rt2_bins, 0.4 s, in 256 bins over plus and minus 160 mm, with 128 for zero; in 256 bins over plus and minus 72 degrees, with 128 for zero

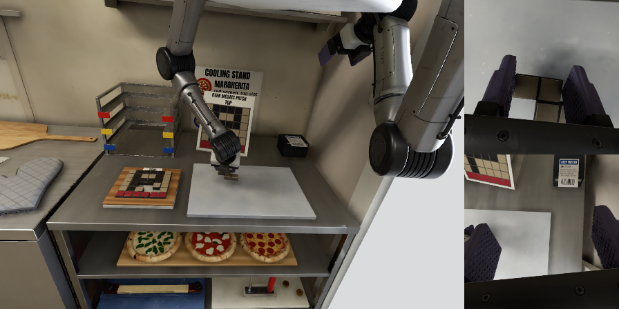R 365 36 471, 39 63 -67, 87 -49 5, 94. L 157 246 71, 47 42 -78, 67 -75 0, 49. Base. Camera -369 -271 516, 64 60 -47, 72 -69 9

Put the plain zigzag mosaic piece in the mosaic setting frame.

0 128 128 128 128 128 128 0 61 161 146 128 128 133 150 128 128 128
